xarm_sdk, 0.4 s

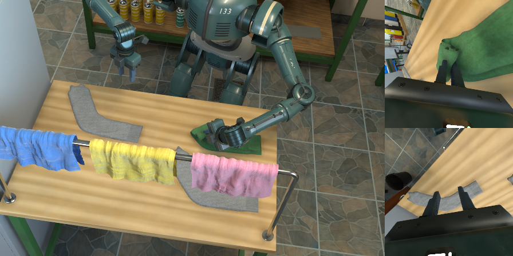R 447 -178 974, 0 0 -100, 17 99 0, 44. L 443 177 836, -35 -59 -73, 37 63 -69, 11. Base. Camera 1440 508 2210, -57 -23 -79, -45 89 7
right.set_servo_cartesian([446.7, -177.6, 973.7, 179.8, 0.0, 170.4])
right.set_gripper_position(338)
left.set_servo_cartesian([443.3, 177.0, 835.7, -136.8, -0.4, 149.4])
left.set_gripper_position(87)
base.move(0.0, 0.0, 0.0)

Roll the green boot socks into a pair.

left.set_servo_cartesian([442.1, 176.3, 839.8, -139.5, -0.6, 149.4])
left.set_gripper_position(188)
base.move(0.2, -0.1, 0.0)
